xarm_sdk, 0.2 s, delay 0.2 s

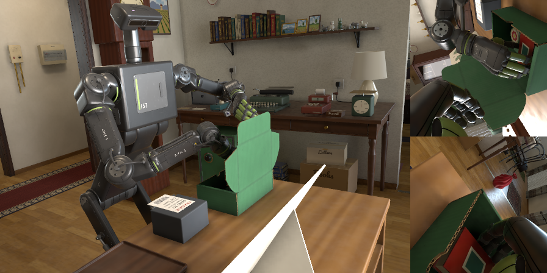R 476 24 43, 35 -1 -94, 0 100 -1, 60, tips 16 8 125, 21 83 126, 4 82 125, -13 77 120, -27 79 109. L 448 186 217, 88 1 -48, -1 100 0, 40, tips 15 -20 124, 21 -74 125, 4 -76 125, -12 -74 122, -27 -75 109. Base. Camera 1059 -903 490, -60 76 -25, 79 60 -7
right.set_servo_cartesian([476.3, 23.6, 42.7, -179.5, 20.6, -179.7])
right.set_gripper_position(531)
right.move_thumb(15.9, 7.5, 124.6)
right.move_index(20.6, 82.7, 125.8)
right.move_middle(3.7, 82.4, 125.5)
right.move_ring(-12.9, 76.6, 120.1)
right.move_little(-27.3, 78.6, 109.0)
left.set_servo_cartesian([448.1, 185.9, 217.2, -179.5, 61.5, -178.9])
left.set_gripper_position(352)
left.move_thumb(15.2, -20.2, 124.1)
left.move_index(20.6, -74.2, 125.3)
left.move_middle(4.2, -75.8, 125.4)
left.move_ring(-12.3, -74.3, 122.0)
left.move_little(-27.2, -75.5, 108.9)
base.move(0.0, 0.0, 0.0)

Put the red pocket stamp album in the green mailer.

right.set_servo_cartesian([476.9, 20.8, 59.5, -179.6, 11.4, -179.7])
right.set_gripper_position(655)
right.move_thumb(15.0, 2.6, 124.7)
right.move_index(20.6, 91.7, 125.8)
right.move_middle(3.6, 90.7, 125.6)
right.move_ring(-12.1, 92.5, 121.2)
right.move_little(-27.2, 93.2, 108.0)
left.set_servo_cartesian([450.3, 174.5, 228.9, -179.7, 62.2, -179.1])
left.set_gripper_position(213)
left.move_thumb(15.3, -26.6, 123.2)
left.move_index(20.6, -70.5, 125.0)
left.move_middle(4.3, -72.3, 124.3)
left.move_ring(-12.4, -73.7, 121.9)
left.move_little(-27.2, -74.6, 108.9)
